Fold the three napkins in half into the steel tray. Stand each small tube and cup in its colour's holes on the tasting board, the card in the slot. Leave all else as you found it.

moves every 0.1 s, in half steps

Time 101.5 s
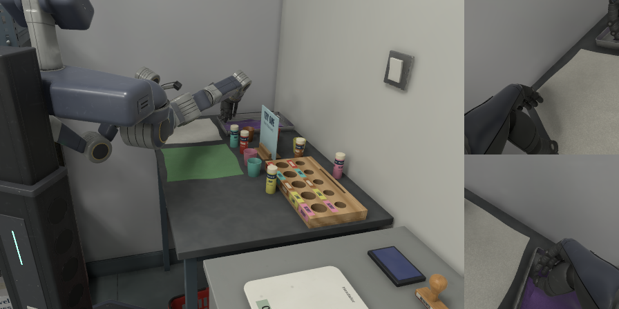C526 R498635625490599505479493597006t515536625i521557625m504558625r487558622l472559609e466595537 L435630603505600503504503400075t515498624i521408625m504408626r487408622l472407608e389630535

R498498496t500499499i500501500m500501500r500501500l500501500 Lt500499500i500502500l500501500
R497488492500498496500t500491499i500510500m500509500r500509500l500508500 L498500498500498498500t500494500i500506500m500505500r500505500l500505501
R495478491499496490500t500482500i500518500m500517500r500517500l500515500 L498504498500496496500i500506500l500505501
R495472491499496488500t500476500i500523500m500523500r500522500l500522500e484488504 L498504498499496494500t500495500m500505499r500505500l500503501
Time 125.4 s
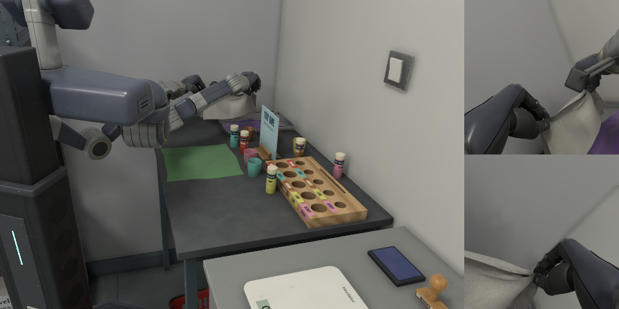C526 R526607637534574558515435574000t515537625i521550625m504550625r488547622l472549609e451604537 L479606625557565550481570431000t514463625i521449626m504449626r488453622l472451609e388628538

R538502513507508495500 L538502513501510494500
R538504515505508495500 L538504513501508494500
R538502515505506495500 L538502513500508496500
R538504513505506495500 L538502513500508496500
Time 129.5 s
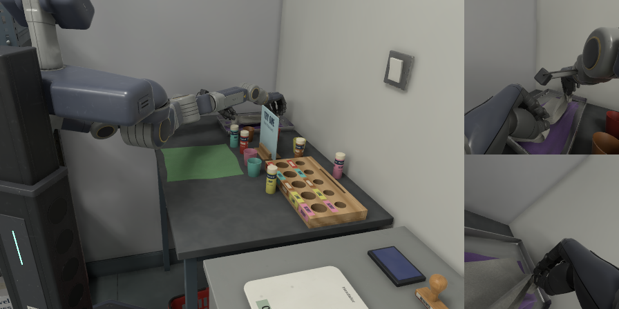C526 R553628626542588523548457577000t515537625i521550625m504550625r488547622l472549609e466596537 L508626610577564500466541415000t514463625i521448626m504449626r488453622l472451609e393612546

R507524479488512503500 L505522477492508501500
R506520483490510501500 L504518479494508501500
R503508490494506501500
R497500494 L495500493498502500500
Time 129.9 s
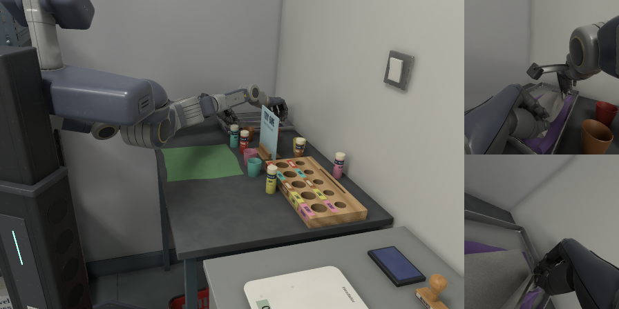C526 R555633623542590513554464576000t514537625i521550625m504550625r488547622l472549609e469597536 L510630606576565493461537415000t514462625i521448626m504449626r488453622l472451609e394612545

hold
hold
hold
Rt502513496i500494498m500499499r499502500l500502501 Lt502485495i500507497m501503498r500498500l500498501
Rt501503498i500503500m500507500r499508500l499509501 Lt501496498i500498500m500495499r500492500l499492501
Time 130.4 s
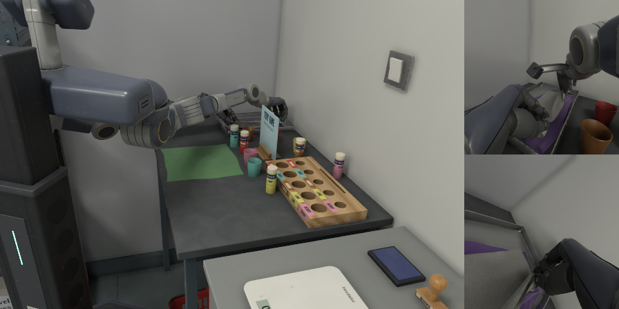C526 R555633622542590513554464576000t515537625i521550626m504550625r488548622l472549609e469597536 L509630606576565493461536415000t514462625i521448626m504449626r488453622l472450609e394611545

Rt501492500i500516502m500513500r499518500l499516501 Lt501508499i500487501m500487500r499482500l499482501
Rt501487500i500517500m500513500r499521501l500517500 Lt500512499i500485499m500487499r500479501l501481500
Ri500514499m500512500r501513500l501510499 Lt500513500i500484499m500488500r500487500
Ri500506499l501507499 Lt500507500i500492499m500494500l501495499
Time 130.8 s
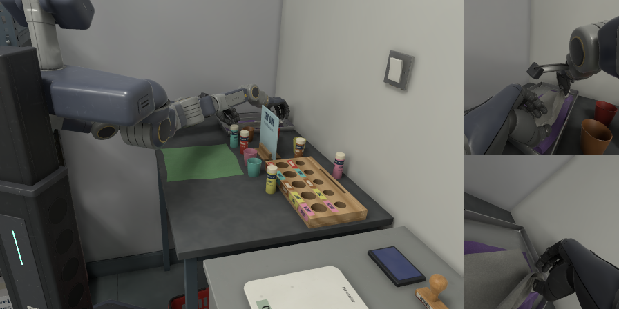C526 R555633622542590513554464576024t515527624i521566626m504565625r487568622l472567610e469597536 L509630606576565493461536415023t515472624i521434626m504434625r487432622l472430610e394612545

Rm500503500
hold
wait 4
R496496497
L493496495
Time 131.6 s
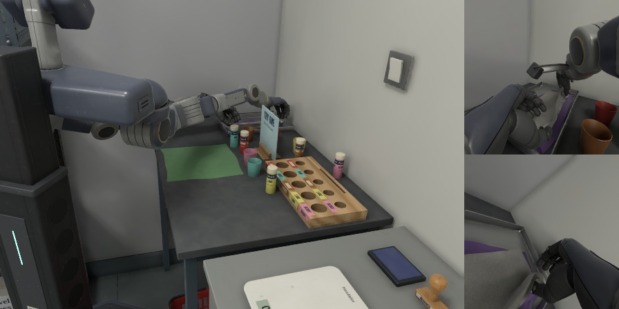C526 R555633622542590513554464576029t515525624i521569626m504568625r488569622l472571609e469597536 L509630606576565493461536415028t515475624i521431625m504432625r487431622l472429609e394612545

hold
R496496497
hold
hold
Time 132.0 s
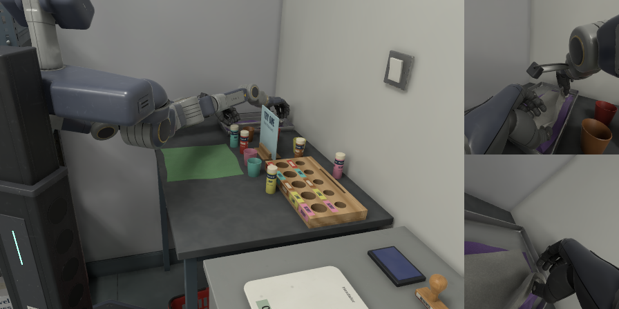C526 R555633623542590513554464576029t515525624i521569626m504568625r488569622l472571609e468597536 L509630606576565493461536415028t515475624i521431625m504432625r487431622l472429609e394612545

R496480497502500502500 L492478503504496501500
R494464497504500501500 L491462511506492503500
R494456497504502501500 L490456515506492503500
R492460497504502501500 L488458514508492503500
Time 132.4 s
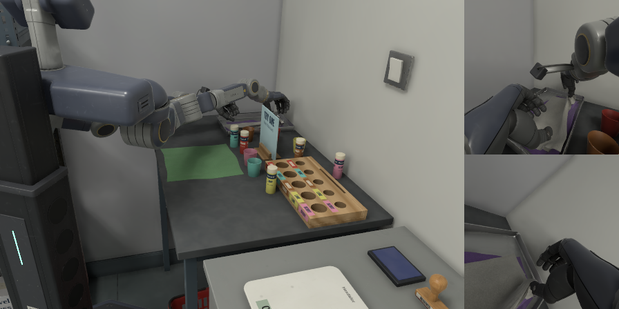C526 R554626623541590515555462575029t515525624i521569626m504568625r488569622l472571609e467595537 L508623609575567499464539415028t515475624i521431625m504432625r487431622l472429609e394610546

R490460499506498501500 L482462516510490503500
R484460502504494500500e489480505 L476470519510488503500
R480458502504492500500e485474506 L473474523510488503500
R480458500504492500500 L473472523512488503500
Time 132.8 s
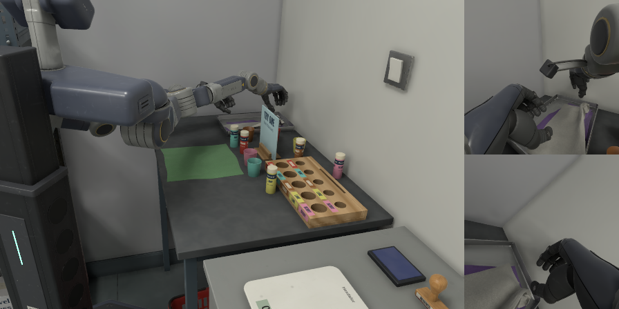C526 R551617624540589520552460576029t515525624i521569626m504568625r488569622l472571609e463590539 L503617615573568511471545416028t515475624i521431625m504432625r487431622l472429609e392610548

R480460500504492500500 L472472522512488503500
R482460502504492500500 L474472521513488504500
R482460502504494500500 L475472523511488505500
R482462502504494500500 L476474521510488503500
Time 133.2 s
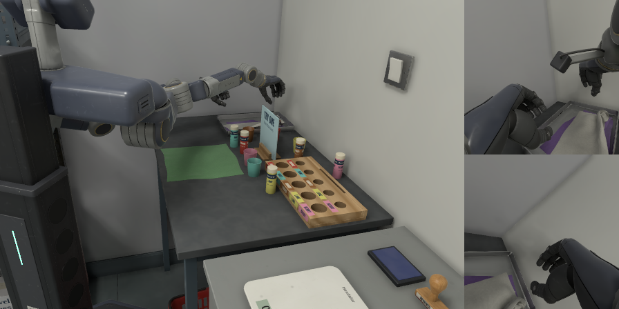C526 R548609625539589525547457577029t515525624i521569626m504568625r488569622l472571609e460586539 L498611621569569524477552417028t515475624i521431625m504432625r487431622l472429609e390610549

R488476499 L483484512
L492494503502498500500
hold
hold
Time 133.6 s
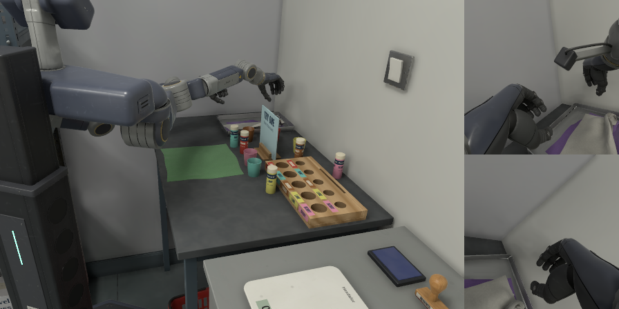C526 R547607625539589526547457577029t515525624i521569626m504568625r488569622l472571609e459585540 L497610622568568526479553418028t515475624i521431625m504432625r487431622l472429609e390610549

hold
R496498497
hold
L498500498
hold
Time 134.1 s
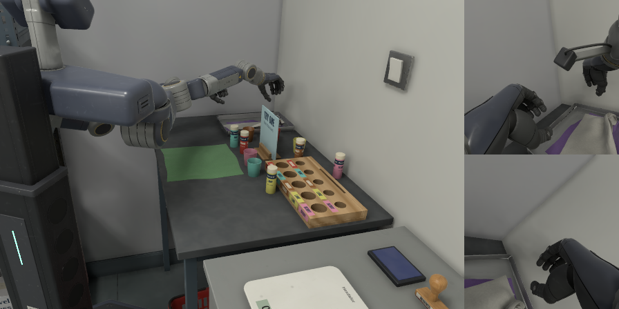C526 R547608625539589526547457577029t515525624i521569626m504568625r488569622l472571609e459585540 L497610622568568526479553418028t515475624i521431625m504432625r487431622l472429609e390610549

hold
hold
L498496498
L498492498
Re504492500 L498488496e499482504
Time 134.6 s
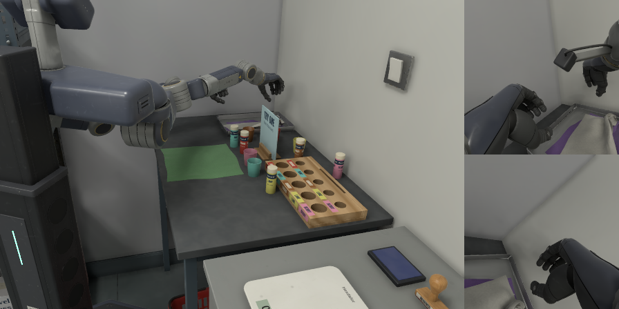C526 R547608625539589526547457577029t515525624i521569626m504568625r488569622l472571609e459585540 L497609622568568526479553418028t515475624i521431625m504432625r487431622l472429609e390610549

Re502488500 L496482497e498476502
Re502490500 L496476499e502472500
Re504490500 L498474498e502470500
R498502498e504488498 L498468498e502466502
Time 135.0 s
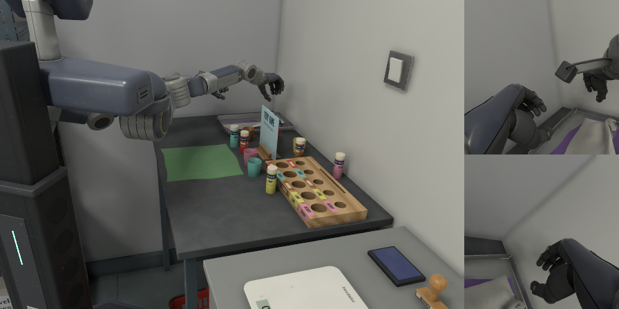C526 R547607625539589526547457577029t515525624i521569626m504568625r488569622l472571609e459582540 L497604622568568526479553418028t515475624i521431625m504432625r487431622l472429609e390605549

Re504484498 L496464497e502462500
Re504482498 L496460497e502460500
Re504482498 L496458499e502456500
Re506482497 L498458498e504454500
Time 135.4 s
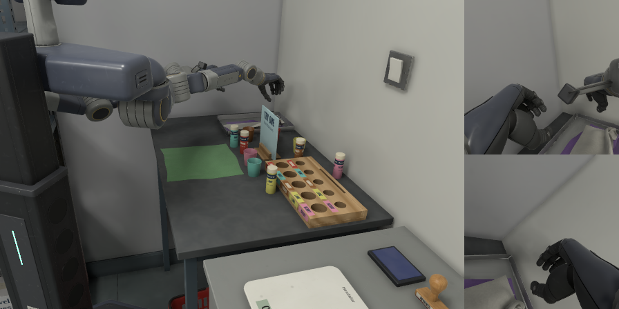C526 R547608625539589526547457577029t515525624i521569626m504568625r488569622l472571609e458578539 L497595622568568526479553418028t515475624i521431625m504432625r487431622l472429609e389597549

Re505480495 L498456498e502454500
R498498496e505482495 L498456496e502454500
Re507482495 L496456497e502454500
Re507478495 L496458499e502454500
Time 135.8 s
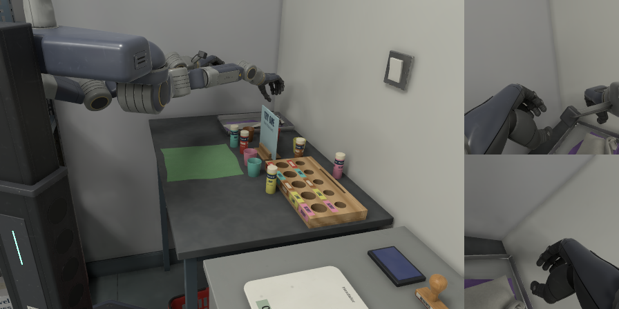C526 R547608625539589526547457577029t515525624i521569626m504568625r488569622l472571609e459573538 L497586622568568526479553418028t515475624i521431625m504432625r487431622l472429609e389587549

Re509480495 L496460499e502458500
R498496496e509482495 L498462498e502460500
Re509484495 L498466496e502464500
Re509486495 L498470496e502468500
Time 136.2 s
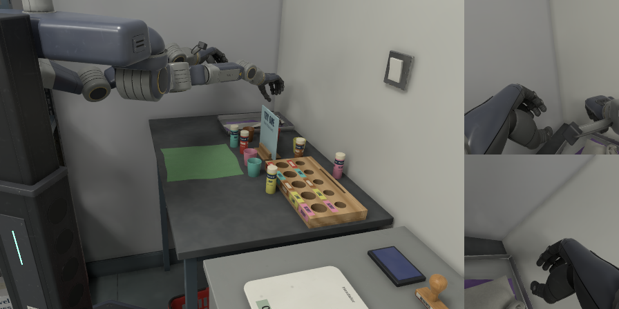C526 R547608626539589526547457577029t515525624i521569626m504568625r488569622l472571609e460569538 L497579622568568526479553418028t515475624i521431625m504432625r487431622l472429609e389579549

Re508490497 L496476497e502474500
L496480499e502480500
R496494497 L496486499e502484500
L498490498
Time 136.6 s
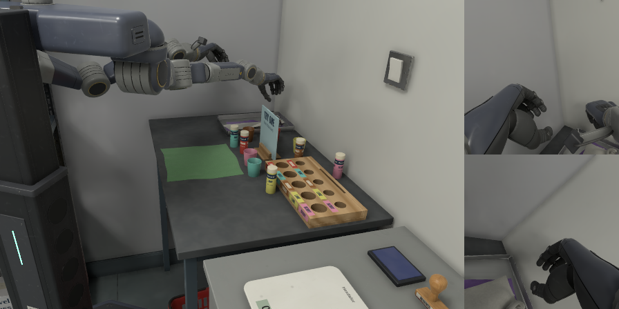C526 R547607626539589526547457577029t515525624i521569626m504568625r488569622l472571609e461567537 L497575622568568526479553418028t515475624i521431625m504432625r487431622l472429609e389575549

hold
hold
hold
R474512489499496506500
R454530484496494513500
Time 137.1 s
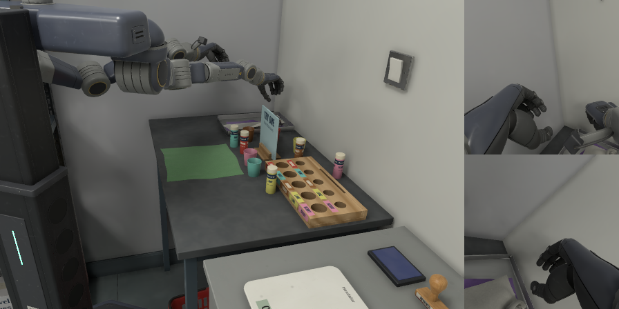C526 R545609625537589526547458578029t515525624i521569626m504568625r488569622l472571609e459567537 L497575622568568526479553418028t515475624i521431625m504432625r487431622l472429609e390575549

R443536483496496513500
R445536483496496513500
R445536482494494515500
R445536482494496515500
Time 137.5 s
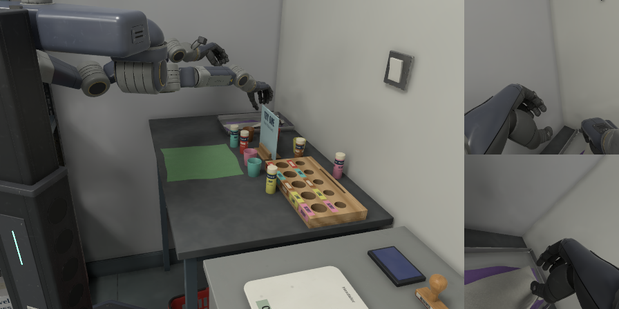C526 R533618622526594524548466581029t515525624i521569626m504568625r488569622l472571609e451570537 L497575622568568526479553418028t515475624i521431625m504432625r487431622l472429609e390575549

R446536484494496515500 L498498496
R448536484494494515500e480504498
R460532487495496511500e488502499
R471526491497498506500
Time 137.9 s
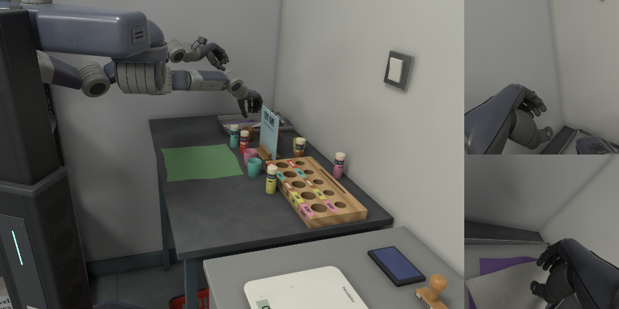C526 R522626619516597521548474584029t515525624i521569626m504568625r488569622l472571609e445571536 L497575622568568526479553418028t515475624i521431625m504432625r487431622l472429609e390575549

R477524493497498506500
R477524495499496506500
R477524495499496504500
R479522493496496502500
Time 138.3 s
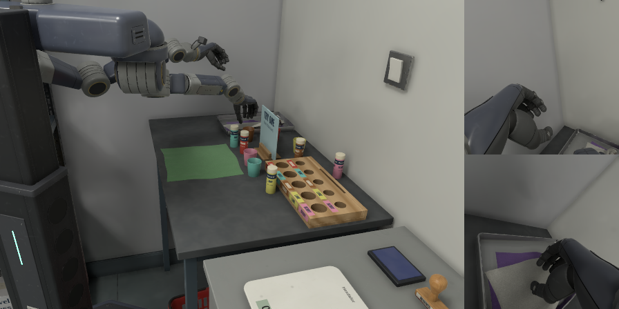C526 R518632618511597519547478585029t515525624i521569626m504568625r488569622l472571609e444573535 L497575622568568526479553418028t515475624i521431625m504432625r487431622l472429609e390575549

R485512496498498502500
hold
hold
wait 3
R500498498
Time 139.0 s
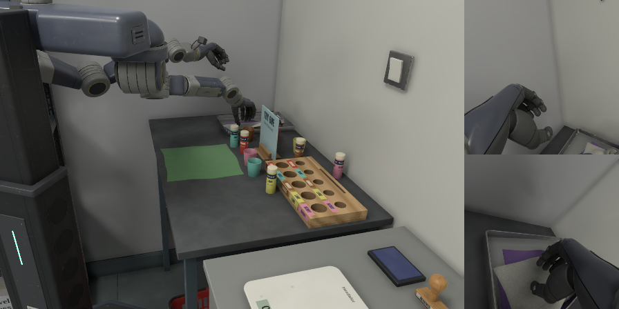C526 R516634618510598518546479586029t515525624i521569626m504568625r488569622l472571609e443574535 L497575622568568526479553418028t515475624i521431625m504432625r487431622l472429609e390575549

hold
hold
R500496496
hold
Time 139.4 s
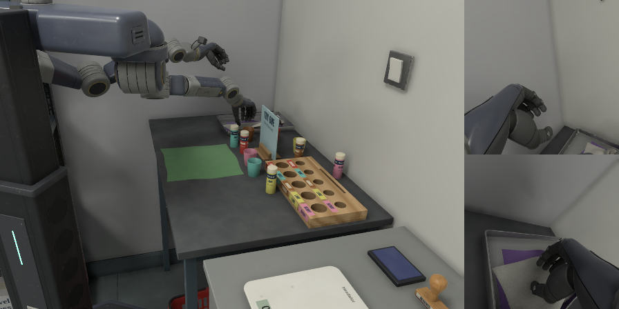C526 R516634618510598518546479586029t515525624i521569626m504568625r488569622l472571609e443574535 L497575622568568526479553418028t515475624i521431625m504432625r487431622l472429609e390575549

R498498498
R498502498
R498506496
R498508496
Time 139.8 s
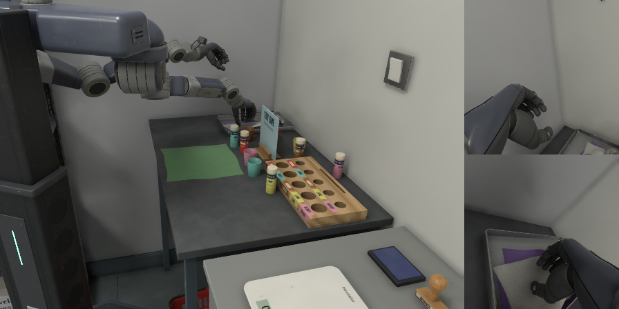C526 R516635618510598518546479586029t515525624i521569626m504568625r488569622l472571609e444574535 L497575622568568526479553418028t515475624i521431625m504432625r487431622l472429609e390575549

R498508498
hold
hold
R498498496
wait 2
R496498500
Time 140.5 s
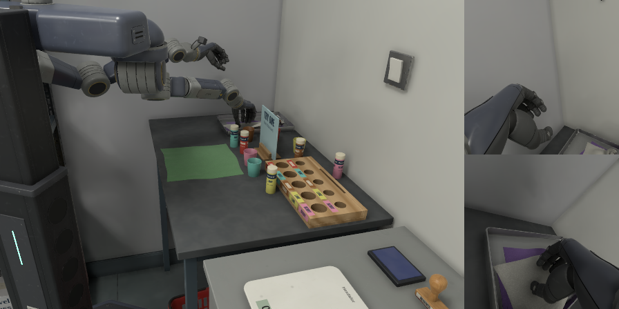C526 R516636618510598518546479586029t515525624i521569626m504568625r488569622l472571609e444575534 L497575622568568526479553418028t515475624i521431625m504432625r487431622l472429609e390575549

R497500504
R495498507
R495498509
R493498509
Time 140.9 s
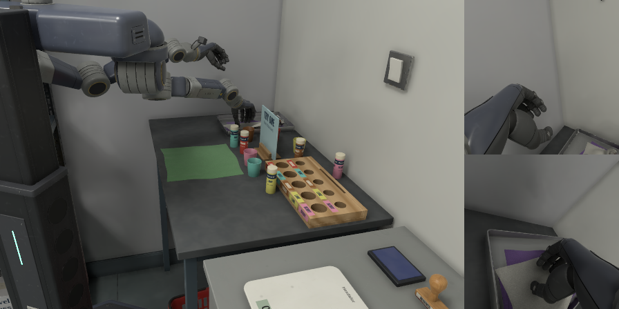C526 R516636620510598518546479586029t515525624i521569626m504568625r488569622l472571609e445575535 L497575622568568526479553418028t515475624i521431625m504432625r487431622l472429609e390575549

R493496509
R495496509
R495498509
R493498509
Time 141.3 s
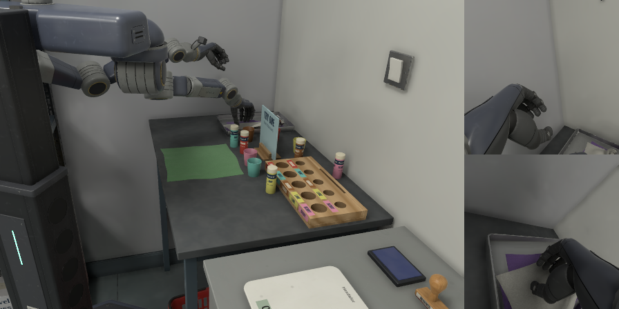C526 R515636622510598518547479586029t515525624i521569626m504568625r488569622l472571609e447575535 L497575622568568526479553418028t515475624i521431625m504432625r487431622l472429609e390575549

R493496509
R497496504
hold
hold
R498500496
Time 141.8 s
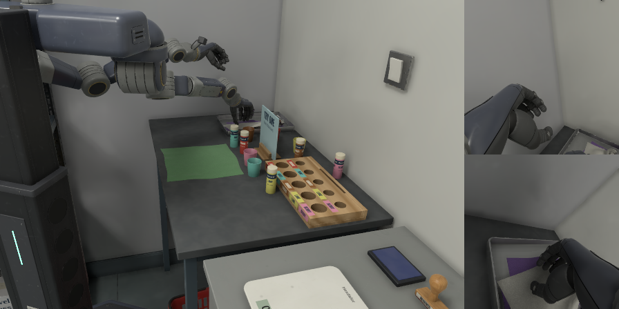C526 R514636624510598518546479586029t515525624i521569626m504568625r488569622l472571609e448574535 L497575622568568526479553418028t515475624i521431625m504432625r487431622l472429609e390575549

hold
R498500496
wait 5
R498498496
hold
hold
hold
R498500496
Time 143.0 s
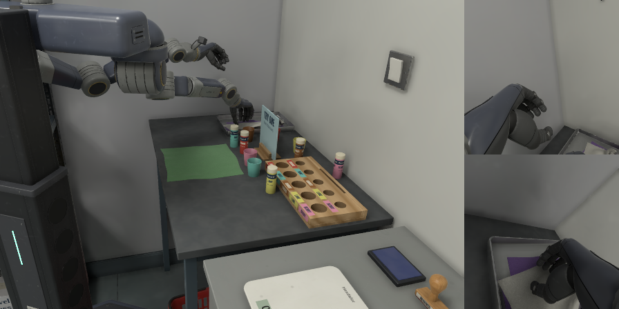C526 R514636624510598518546479586029t515525624i521569626m504568625r488569622l472571609e448575535 L497575622568568526479553418028t515475624i521431625m504432625r487431622l472429609e390575549

hold
R498500496
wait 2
R498500496t499500500
R498502498
hold
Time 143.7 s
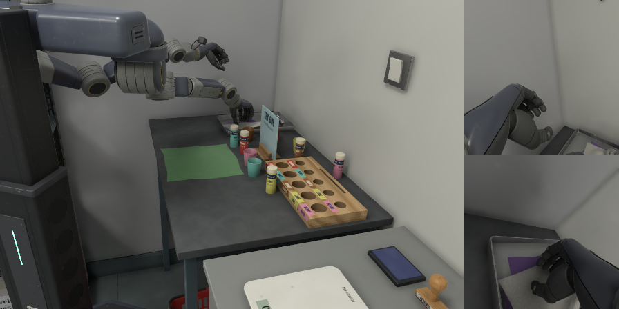C526 R514637624510598518546479586028t515526624i521569626m504568625r488569622l472571609e448575535 L497575622568568526479553418028t515475624i521431625m504432625r487431622l472429609e390575549

hold
R498502500
R497502504
R495500507
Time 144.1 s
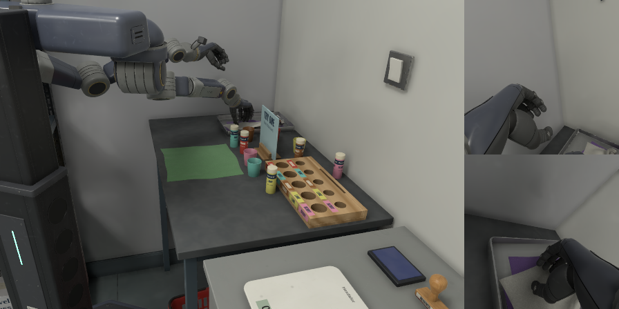C526 R514637625510598518546479586027t514526624i521569626m504568625r488569622l472571609e449575535 L497575622568568526479553418028t515475624i521431625m504432625r487431622l472429609e390575549

R493500509t501499500
R493502509
R495500509t502498501
R495500509
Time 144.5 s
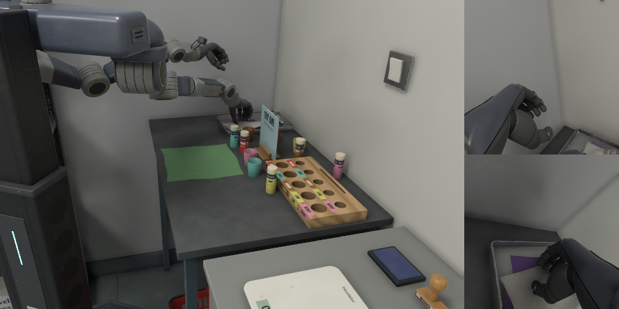C526 R513637627510598518546479586027t514526624i521569626m504568625r488569622l472571609e450575535 L497575622568568526479553418028t515475624i521431625m504432625r487431622l472429609e390575549

R495500509
R493502507
R493502507
hold
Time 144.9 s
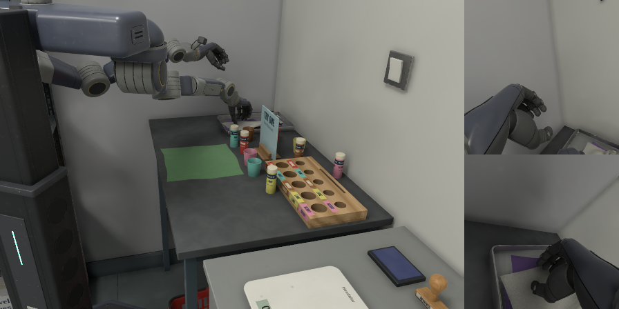C526 R513637629510598518546479586028t515526625i521569626m504568625r488569622l472571609e453574535 L497575622568568526479553418028t515475624i521431625m504432625r487431622l472429609e390575549

Rt502498500
hold
hold
R498488496
R499472490e485484506
